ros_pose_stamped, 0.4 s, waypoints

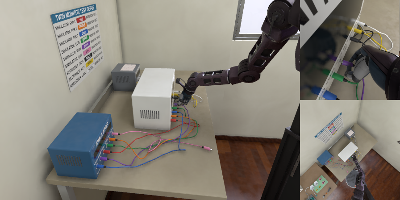R 214 -583 40, 57 10 -81, -48 -76 -43, 2, tips 14 28 90, 16 47 91, 6 38 53, -8 36 47, -18 35 42. Base. Camera 716 310 666, -31 -81 -49, -93 37 -4
pose: {position: {x: 0.2137, y: -0.5831, z: 0.0400}, orientation: {x: -0.899, y: 0.313, z: -0.268, w: 0.148}}
gripper: {position: 0.0016}
thumb: {thumb_x: 0.0135, thumb_y: 0.0280, thumb_z: 0.0897}
index: {index_x: 0.0156, index_y: 0.0466, index_z: 0.0906}
middle: {middle_x: 0.0056, middle_y: 0.0377, middle_z: 0.0527}
ring: {ring_x: -0.0084, ring_y: 0.0364, ring_z: 0.0468}
little: {little_x: -0.0183, little_y: 0.0355, little_z: 0.0425}
base: {forward: 0.0000, left: 0.0000, turn_left: 0.000}

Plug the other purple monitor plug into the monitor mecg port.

pose: {position: {x: 0.2021, y: -0.5766, z: 0.0394}, orientation: {x: -0.899, y: 0.314, z: -0.268, w: 0.149}}
gripper: {position: 0.0000}
thumb: {thumb_x: 0.0169, thumb_y: 0.0368, thumb_z: 0.0858}
index: {index_x: 0.0166, index_y: 0.0396, index_z: 0.0866}
middle: {middle_x: 0.0056, middle_y: 0.0377, middle_z: 0.0521}
ring: {ring_x: -0.0085, ring_y: 0.0362, ring_z: 0.0466}
little: {little_x: -0.0178, little_y: 0.0347, little_z: 0.0432}
